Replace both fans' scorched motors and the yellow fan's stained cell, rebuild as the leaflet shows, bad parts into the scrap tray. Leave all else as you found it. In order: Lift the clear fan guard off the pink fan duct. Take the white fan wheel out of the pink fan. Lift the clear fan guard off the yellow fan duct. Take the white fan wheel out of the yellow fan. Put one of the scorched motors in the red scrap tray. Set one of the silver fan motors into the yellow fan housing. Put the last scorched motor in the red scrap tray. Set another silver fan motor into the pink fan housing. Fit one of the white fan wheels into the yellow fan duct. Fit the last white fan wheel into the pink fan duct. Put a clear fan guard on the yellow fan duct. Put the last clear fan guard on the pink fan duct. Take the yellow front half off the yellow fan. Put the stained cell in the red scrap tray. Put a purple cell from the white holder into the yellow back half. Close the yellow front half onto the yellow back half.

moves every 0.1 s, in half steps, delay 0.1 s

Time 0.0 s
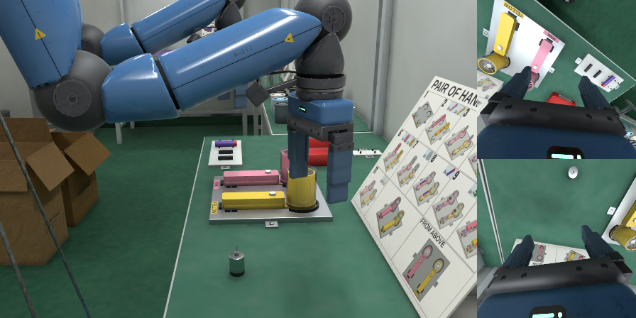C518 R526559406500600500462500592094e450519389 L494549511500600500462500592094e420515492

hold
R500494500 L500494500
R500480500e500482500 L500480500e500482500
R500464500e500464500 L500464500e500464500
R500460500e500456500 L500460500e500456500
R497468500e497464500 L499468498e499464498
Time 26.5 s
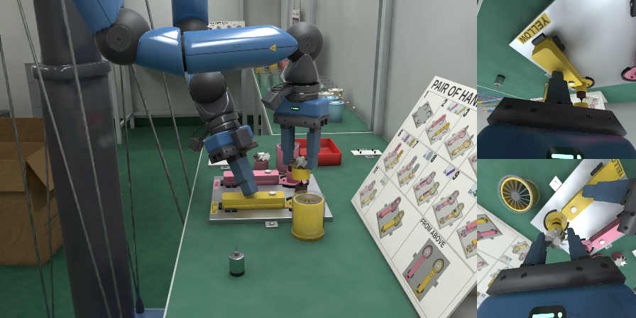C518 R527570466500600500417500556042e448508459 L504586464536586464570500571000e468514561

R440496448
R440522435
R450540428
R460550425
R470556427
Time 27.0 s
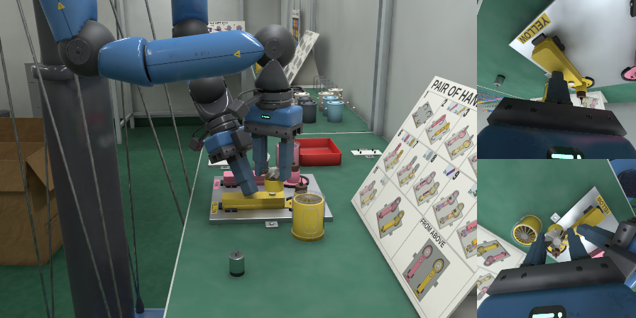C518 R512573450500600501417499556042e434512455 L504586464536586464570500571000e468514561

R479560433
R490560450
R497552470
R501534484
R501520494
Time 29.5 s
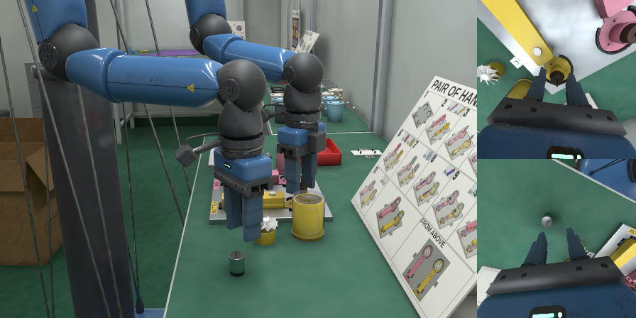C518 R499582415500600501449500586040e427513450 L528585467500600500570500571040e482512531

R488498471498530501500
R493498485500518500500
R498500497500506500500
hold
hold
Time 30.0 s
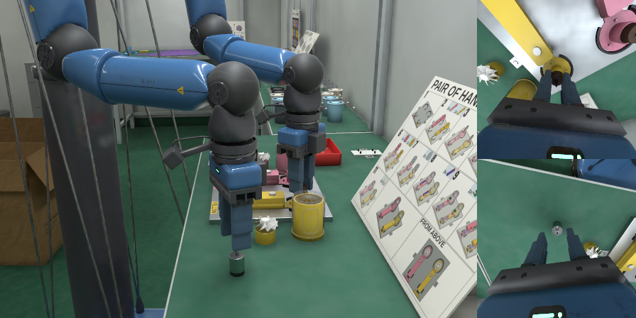C518 R496582410500600500465500594040e427513448 L528585467500600500570500571022e482512531

hold
hold
hold
R498498501 L497498500
L494498499
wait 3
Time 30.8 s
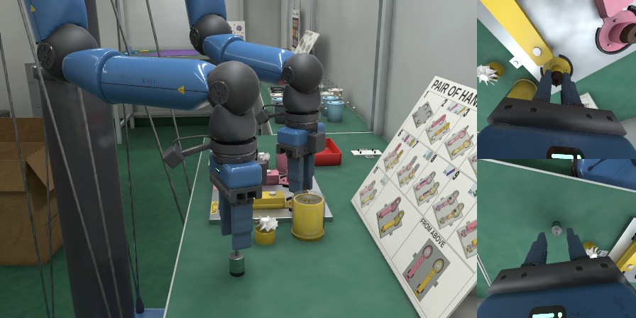C518 R496582410500600500464500593040e427513448 L528585467501600500570500571022e482512531

R498524501 L497478500
R498546501 L498460507
R498546501 L509462541
R500532500499500498472 L519476581
R501516502 L527486601
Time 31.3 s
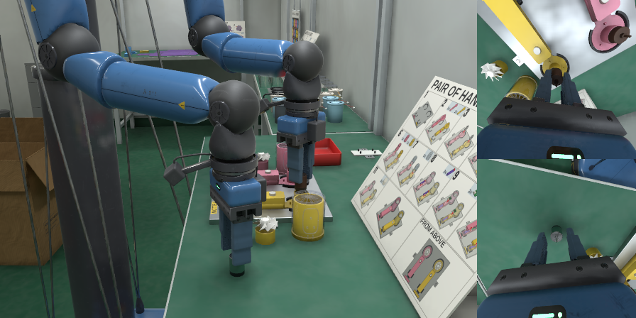C518 R496589410499600500464499593040e428513448 L529579471500600500570500571022e481513534

L527494605
L527500605
L529504604
L531504603
L529504604
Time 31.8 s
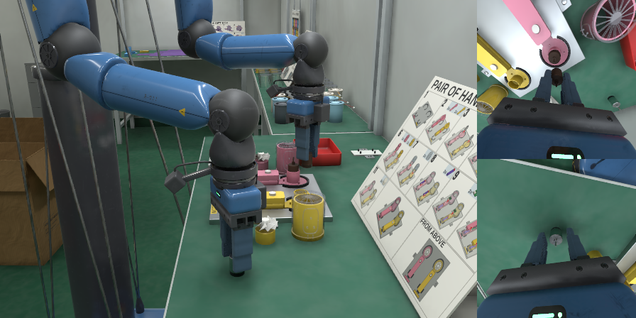C518 R496591410500600500464500593040e428513448 L536578499499600499570501571022e472515547

L529506604
L530504605
L529504607
L530504605
L530504605
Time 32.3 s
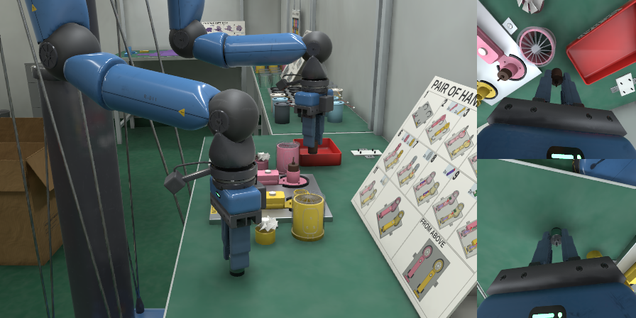C518 R496592410500600500464500593022e428513448 L544579527500600499570501571022e467515549

L529504604
L528504599
L526502593
L521500574
L516500551
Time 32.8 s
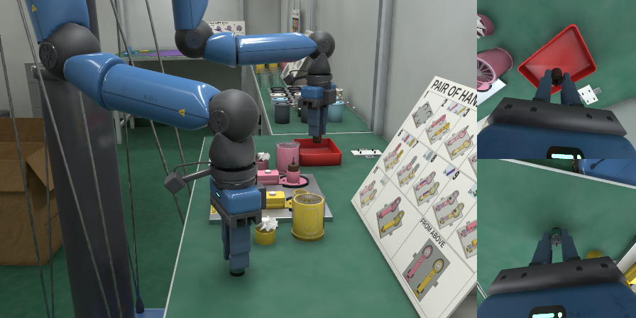C518 R496592410500600500464500593022e428513448 L551580555500600499570501571022e472515548

L511500527
hold
hold
hold
hold
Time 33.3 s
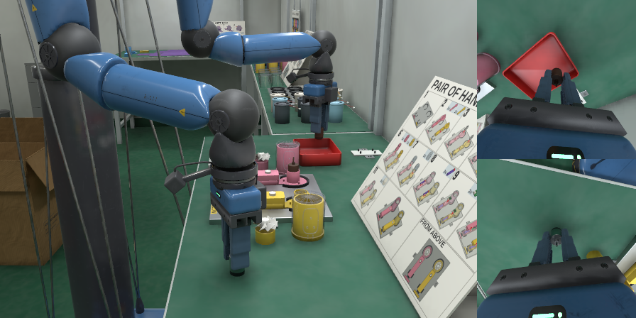C518 R496592410500600500464500593022e428513448 L553580562500600500570500571022e474514549

L500516500
L500534500
L500542500
L500540500
L500528500
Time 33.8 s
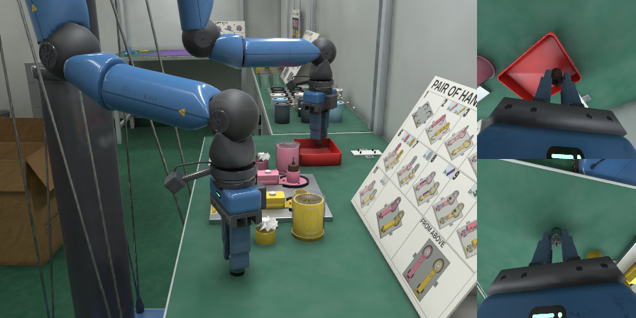C518 R496592410500600500464500593022e428513448 L553588562500600500570500571022e476514549

L502514499
hold
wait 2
L498500501500500500512
hold
hold
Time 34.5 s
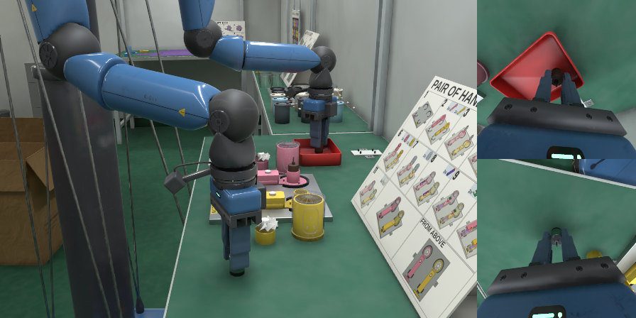C518 R496592410500600500464500593022e428513448 L553590561500600500570500571022e476514549

hold
hold
L500500500
L500490500
L500472500
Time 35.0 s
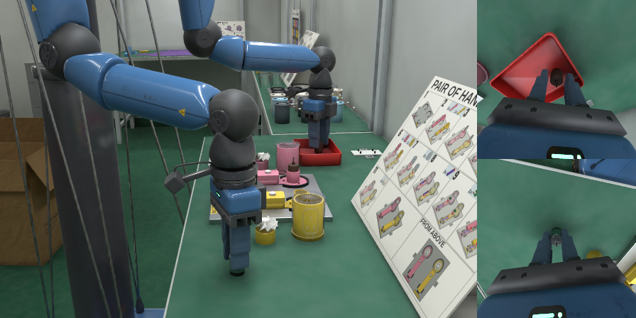C518 R496592410500600500464500593022e428513448 L553590562500600500570500571034e476514549

L496452488500500500506
L487434470
L478434449
L470450427
L464468414
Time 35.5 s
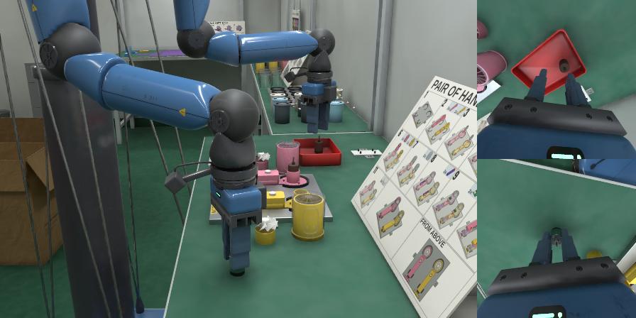C518 R496592410500600500464500593022e429513448 L551577555500600500570500571040e471515548

L462478408
L461486406
L461492406
L461498406
L460502405
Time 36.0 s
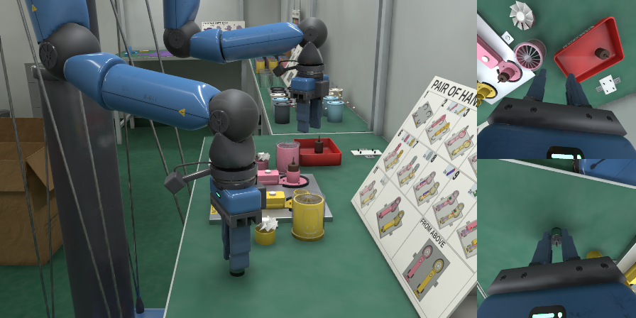C518 R496592410500600500464500593022e429513448 L541571531500600500570500571040e463514550

L460508405
L461514406
L466526416
L471542429
L479548453
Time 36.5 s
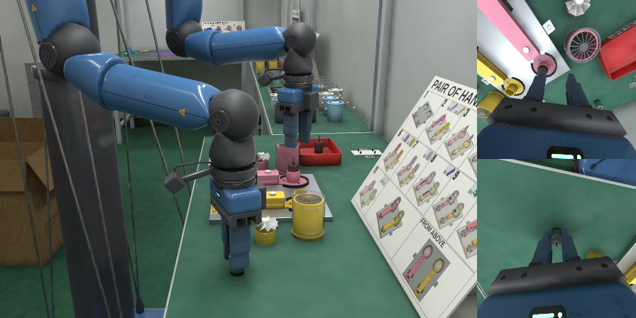C518 R496592410500600500464500593022e428513448 L530574506500600500570499571040e465514552

L491544479
L496534495
L500524500
L500514500
hold
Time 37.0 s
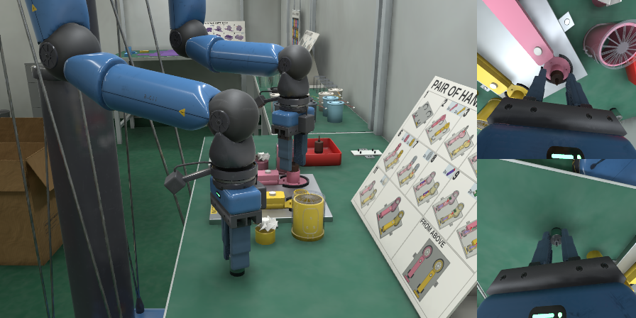C518 R496592410500600500464500593022e428513448 L528585500500600500570500571040e467514550

hold
L500500500500500500472
hold
hold
hold
hold
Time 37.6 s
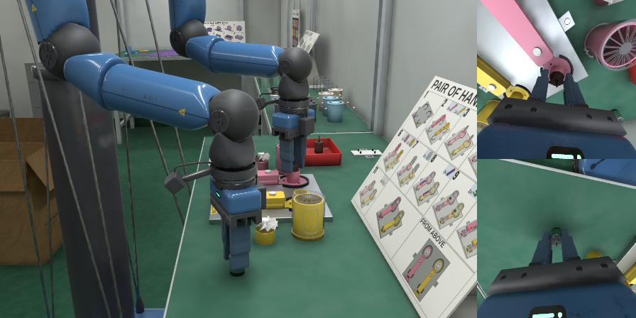C518 R496592410500600500464500593022e428513448 L528585500500600500570500571025e467514550

hold
hold
hold
R500480500 L500478500
R501460504 L504460502500496500500
R506450531 L526462518500484500500
